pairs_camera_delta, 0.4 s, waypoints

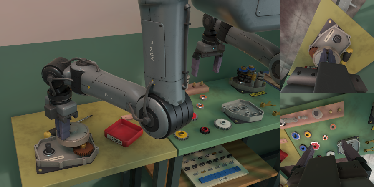R 264 -91 1249, -5 87 50, 91 -16 38, 94. L -237 123 950, -6 87 50, -73 -37 57, 8. Base. Camera 682, 5 -87 -50

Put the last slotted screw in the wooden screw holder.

R: position x=+0 y=+0 z=+0 | L: position x=+0 y=-2 z=-1 rotation rx=+2.6 ry=-42.3 rz=-24.2 grip=-7 | base forward=+0 left=+1 turn_left=+0.0
